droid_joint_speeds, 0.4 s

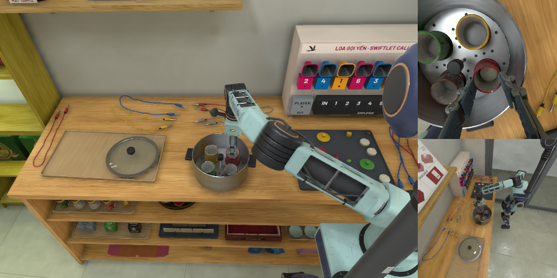R joints -74 67 -61 77 59 69 -72, 479 397 95, 1 -1 -100, 99 -15 1, 47. Torso joints 402. Base. Camera -319 443 1006, 68 4 -73, 3 -100 -3

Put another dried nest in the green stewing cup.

[-0.07, -0.25, -0.16, 0.14, -0.14, 0.16, -0.08, 0.66, 0.000, 0.000, 0.000, 0.000]
